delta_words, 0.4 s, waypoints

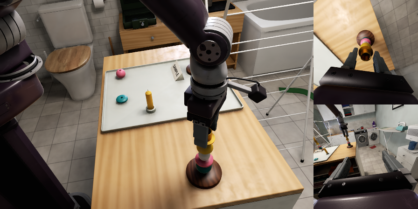R -573 384 81, 100 7 1, 1 -2 -100, 94. L 71 401 353, -1 100 -1, -52 -1 -86, 47. Base. Camera 565, -7 65 76, 99 10 0

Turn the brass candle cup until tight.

R right 0 tipaway 0 L right 0 tipaway 0 close 47
